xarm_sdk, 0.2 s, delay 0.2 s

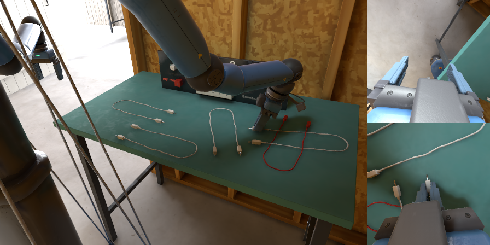R 409 -512 20, 1 34 -94, 100 -2 0, 11. L 557 407 131, 0 0 -100, 0 -100 0, 94. Base. Camera -411 -448 546, 82 21 -53, 21 -98 -7
right.set_servo_cartesian([408.7, -511.9, 20.2, -179.8, -19.9, 88.5])
right.set_gripper_position(97)
left.set_servo_cartesian([557.3, 407.2, 131.2, -180.0, 0.0, 0.0])
left.set_gripper_position(850)
base.move(0.0, 0.0, 0.0)

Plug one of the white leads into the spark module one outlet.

right.set_servo_cartesian([430.7, -481.7, 61.6, -179.8, -20.4, 66.9])
right.set_gripper_position(0)
left.set_servo_cartesian([557.2, 407.3, 131.2, -180.0, 0.0, 0.0])
base.move(-0.1, 0.1, 0.0)
